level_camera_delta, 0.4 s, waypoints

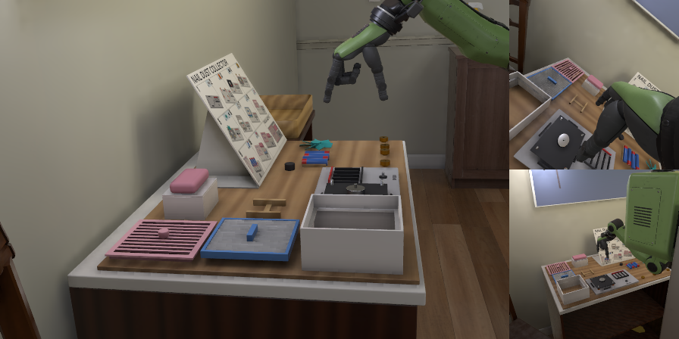R 182 217 1144, 0 100 -1, -100 0 9, 65, tips 15 -8 124, 15 100 125, 6 43 74, -10 40 66. Base. Camera 1238, -2 30 95, 100 6 0

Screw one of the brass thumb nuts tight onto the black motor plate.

R508540543501515499466t500525500i500476500m500500500r500500500 B500500500
